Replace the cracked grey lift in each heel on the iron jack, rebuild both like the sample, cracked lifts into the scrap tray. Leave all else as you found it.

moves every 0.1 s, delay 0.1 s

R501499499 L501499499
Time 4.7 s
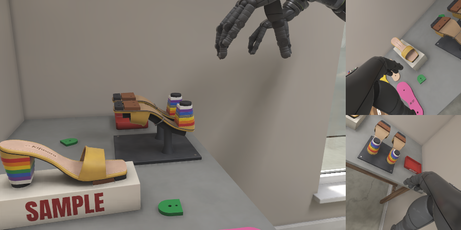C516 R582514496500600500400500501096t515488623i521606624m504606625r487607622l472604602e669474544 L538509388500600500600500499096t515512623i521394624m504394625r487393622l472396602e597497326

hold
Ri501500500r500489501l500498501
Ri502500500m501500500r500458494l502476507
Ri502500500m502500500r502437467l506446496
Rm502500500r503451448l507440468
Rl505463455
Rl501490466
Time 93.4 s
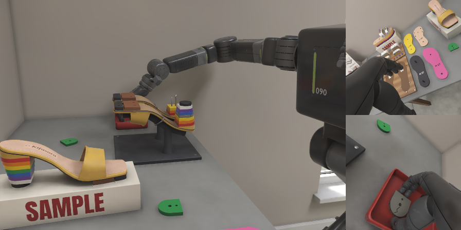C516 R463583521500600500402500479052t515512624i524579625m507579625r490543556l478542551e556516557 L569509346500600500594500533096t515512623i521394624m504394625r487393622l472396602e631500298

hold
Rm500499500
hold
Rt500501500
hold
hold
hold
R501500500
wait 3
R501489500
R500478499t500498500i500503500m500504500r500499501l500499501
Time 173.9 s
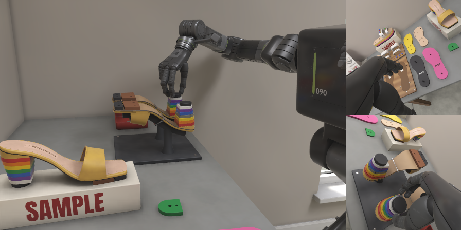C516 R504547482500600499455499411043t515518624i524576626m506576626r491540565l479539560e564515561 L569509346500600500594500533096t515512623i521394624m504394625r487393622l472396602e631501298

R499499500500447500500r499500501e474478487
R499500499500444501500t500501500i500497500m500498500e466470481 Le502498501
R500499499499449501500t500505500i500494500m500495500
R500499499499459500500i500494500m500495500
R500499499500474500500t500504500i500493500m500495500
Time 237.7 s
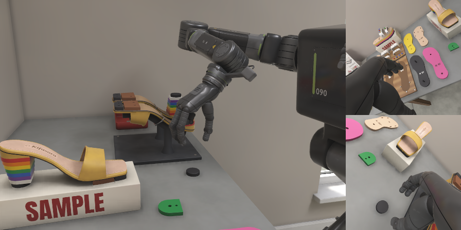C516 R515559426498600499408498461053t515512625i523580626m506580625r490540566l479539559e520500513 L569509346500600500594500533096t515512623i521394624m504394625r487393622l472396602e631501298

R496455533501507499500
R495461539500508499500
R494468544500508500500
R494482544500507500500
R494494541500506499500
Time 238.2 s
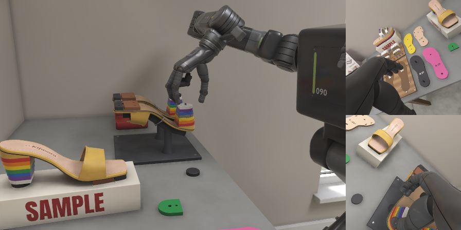C516 R512542443499600499404499472052t515513625i523580626m506580625r490540566l479539559e528495528 L569509346500600500594500533096t515512623i521394624m504394625r487393622l472396602e631501298

R496507528501504499500e516510523
R498515514501503500500t500503500i500497500m500497500e507506510
R499519504t500505500i500495500m500495500
R499517501i500495500m500495500
R500510500t500505500i500495500m500495500
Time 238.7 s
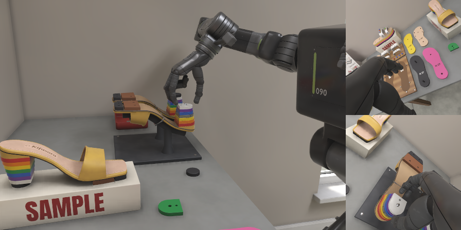C516 R510548453500600500402500478045t515516625i523576626m506576625r490540566l479539559e535499538 L569509346500600500594500533096t515512623i521394624m504394625r487393622l472396602e631501298

Rt500505500i500495500m500495500
Rt500505500i500495500m500495500
Rt500501500i500499500m500499500
R501500500t500504499i500497499m500498499r500500499
Rt501509498i500495499m500496498r500500497l500500498
R501498500t501512497i499493498m500494498
R501488500t501511498r500500497l501500497
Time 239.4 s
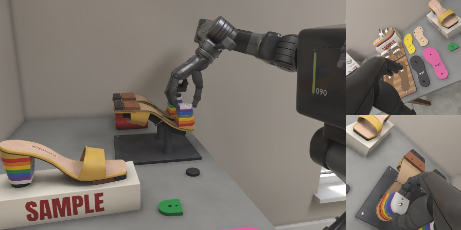C516 R510549453500600500402500478036t515521624i524572625m506572625r490540565l479540558e535501538 L569509346500600500594500533096t515512623i521394624m504394625r487393622l472396602e631501298

R501478499i499493499r500500497
R502476491r500500497l501501498
R503482479r500500497l500500498
R504497465e477485465
R505512455r500501497l500500498e472487452
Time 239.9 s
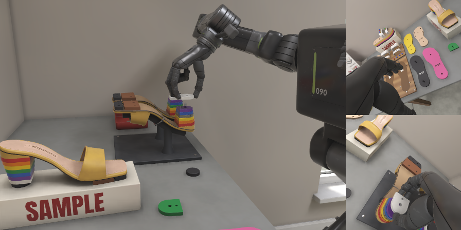C516 R511541449500600500402500478036t515521624i523572626m507572625r490540561l479540555e533496534 L569509346500600500594500533096t515512623i521394624m504394625r487393622l472396602e631501298

R506526453e471495449
R506535457e473506449
R506543465r500501498l500501498e478516454
R505548472e482521461
R503550481e486527472
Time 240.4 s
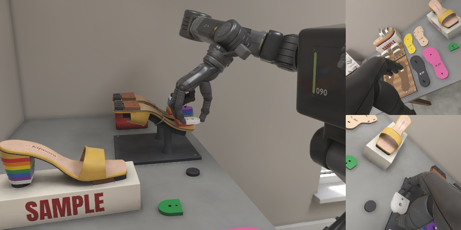C516 R514555427500600501402500478036t515521624i523572626m507571625r490541558l479540552e519496509 L569509346500600500594500533096t515512623i521394624m504394625r487393622l472396602e631501298

R502550488r499501499l500501499e490528479
R502542494
R501527498
R501514501
hold
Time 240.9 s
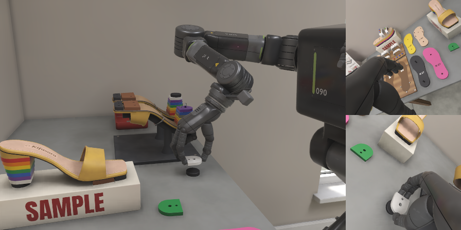C516 R515578420500600500402500478036t515521624i523572626m507571625r490542556l478542551e514508498 L569509346500600500594500533096t515512623i521394624m504394625r487393622l472396602e631501298

hold
hold
hold
R500503501
R499508502
R500509502
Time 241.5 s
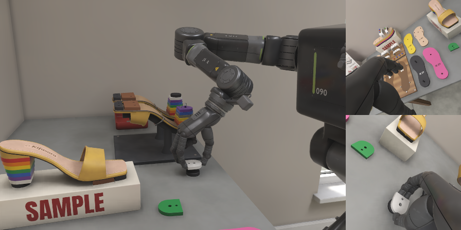C516 R515581421500600500403500478036t515521624i523572626m507571625r490542556l478542551e514510498 L569509346500600500594500533096t515512623i521394624m504394625r487393622l472396602e631501298

R500506502t500508499i500495499m500496499r500501500
R500503501t500503500i500498500m500499500
Rt500499500i500501500m500501500r500499500
Rt500499500i500502500r500499500
Rt500499500i500502500m500502500
Rt500498500i500503500m500503500
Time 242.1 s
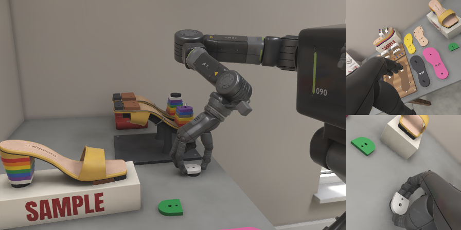C516 R515583421500600500402500478040t515519625i524574626m507573625r490542556l478542551e514512498 L569509346500600500594500533096t515512623i521394624m504394625r487393622l472396602e631501298

Rt500495500i500506500m500506500r500500501l500499501
Ri500506500m500506500r500499504l501497503
Rl500499504
Ri500501500r500499507l501499503
Rl501499505
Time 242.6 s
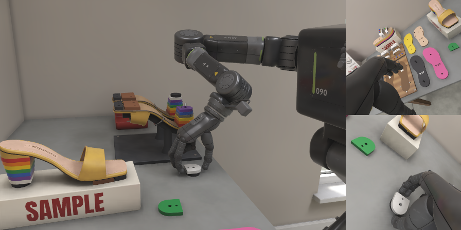C516 R515583421500600500402500478051t515514625i524580626m507580625r490540561l478540554e514512498 L569509346500600500594500533096t515512623i521394624m504394625r487393622l472396602e631501298

Rr500500504l501499504
Rr500500502l500500504
Rr500500502l500500502
Rr500500501
R501497501t500498500i500502500m500502500
R501486501
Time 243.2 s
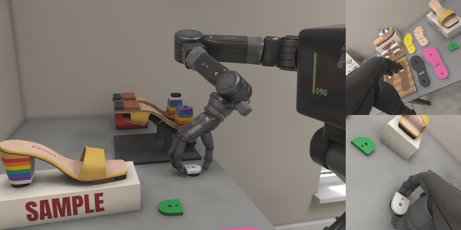C516 R515583421500600500402500478051t515514625i524580626m507580625r490540566l479539560e514512498 L569509346500600500594500533096t515512623i521394624m504394625r487393622l472396602e631501298

R500473502e502482505
R499459505e505472509
R500450509
R499445516
R498447524
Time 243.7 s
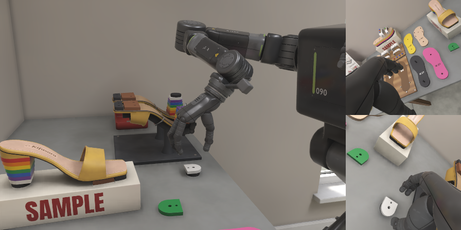C516 R515565423500600500402500478055t515512625i524582626m507582625r490540566l479539560e517499505 L569509346500600500594500533096t515512623i521394624m504394625r487393622l472396602e631501298

R496452532
R496457538e524483544
R495465544
R495474548
R495489543
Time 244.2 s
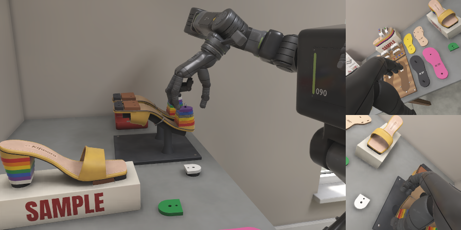C516 R512544439500600500402500478055t515512625i524582626m507582625r490540566l479539560e526493524 L569509346500600500594500533096t515512623i521394624m504394625r487393622l472396602e631501298

R496504534
R497515519
R499520507t500503500i500497500m500497500
R500520500t500505500i500495500m500495500
R500518499t500505500i500495500
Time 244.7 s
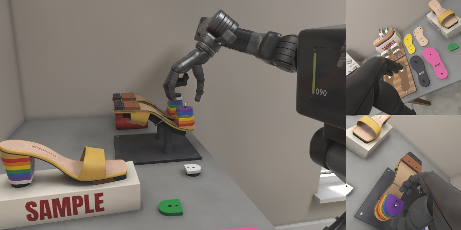C516 R511546453500600500403500478054t515512625i524581626m507581625r490540566l479539560e535500539 L569509346500600500594500533096t515512623i521394624m504394625r487393622l472396602e631501298

R500511500t500505500i500495500m500495500
Rt500504500i500494500m500495500
Rt500504500i500494500m500495500
Rt500499500i500499500m500495500
Rt500504499i500498499m499499499
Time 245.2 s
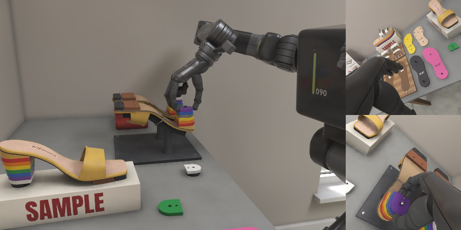C516 R510552453500600500402500478040t515518625i524573626m507574626r490540566l479539560e535502538 L569509346500600500594500533096t515512623i521394624m504394625r487393622l472396602e631501298

Rt501509499i499496499m499497499r500500498l500501498
R501497500t501513498i499494499m500496499r500500497l501500497e501495500
R501487500t501511498i499494499m500495499r500500497l501501497
R501477499t501512498i499492499m500494499r500500497l501501497
R501474494m500494498r500500497
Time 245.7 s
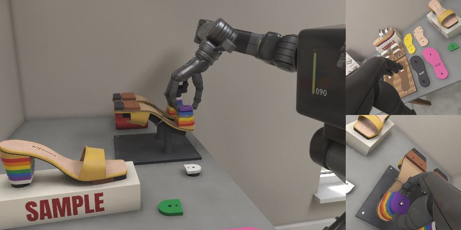C516 R511548453500600500402500478038t515520624i523573625m506573625r490540563l479540556e535499538 L569509346500600500594500533096t515512623i521394624m504394625r487393622l472396602e631501298

R502477487r500500497l500500498
R504489471r500500497l500500498
R506504458e473485456
R506520451t500512498r500501497l500501498e470490446
R506531454
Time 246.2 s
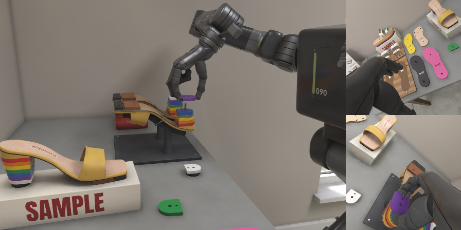C516 R512542442500600500403500478038t515520624i523573626m507573625r490540559l479540553e528493527 L569509346500600500594500533096t515512623i521394624m504394625r487393622l472396602e631501298

R506541460
R505546468r500501499l500501499
R504550477e484524468
R502550485e489526475
R502541493t501512498r499501499e493523485
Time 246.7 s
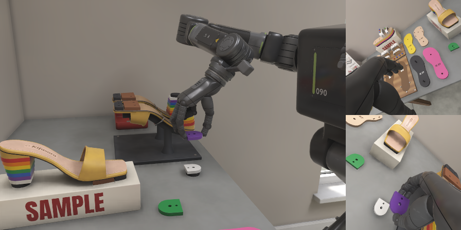C516 R515566422500600501402500478038t514520624i523573626m507573625r490542557l478542551e516502500 L569509346500600500594500533096t515512623i521394624m504394625r487393622l472396602e631501298

R501529498e496518493
R501515501
hold
hold
hold
